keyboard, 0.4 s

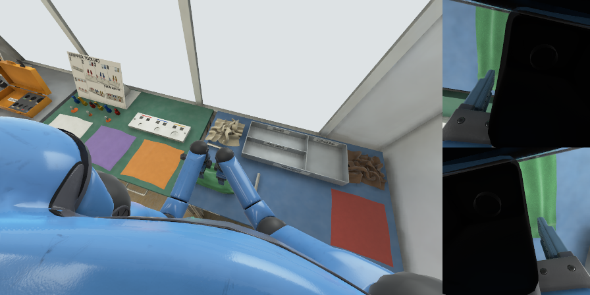R 14 831 320, 0 100 0, 32 0 95, 70. L -93 831 355, 0 100 1, -32 1 -95, 70. Base. Camera 896, 0 86 51, 100 0 0

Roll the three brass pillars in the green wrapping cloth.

R> a12 f5 s34 L> a11 f5 s35
